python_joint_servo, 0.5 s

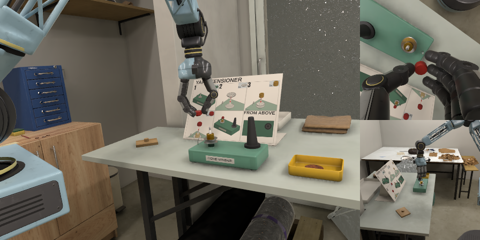R joints 35 35 53 104 -32 58 -100, 695 42 181, 0 0 -100, -65 76 0, 23, tips 0 -22 175, 30 17 177, 0 24 179, -30 17 177. Torso joints 497. Camera 43 -577 321, 66 73 -19, 72 -68 -10
arm.servo_j([0.614, 0.608, 0.922, 1.811, -0.565, 1.008, -1.741])
arm.gripper.move(0.023)
arm.move_thumb(0.000, -0.022, 0.175)
arm.move_index(0.030, 0.017, 0.177)
arm.move_middle(0.000, 0.024, 0.179)
arm.move_ring(-0.030, 0.017, 0.177)
torso.move(0.497)

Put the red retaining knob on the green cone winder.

arm.servo_j([0.671, 0.638, 0.933, 1.793, -0.594, 1.017, -1.896])
arm.gripper.move(0.008)
arm.move_thumb(0.000, -0.018, 0.174)
arm.move_index(0.030, 0.018, 0.177)
arm.move_middle(0.000, 0.016, 0.177)
arm.move_ring(-0.030, 0.018, 0.177)
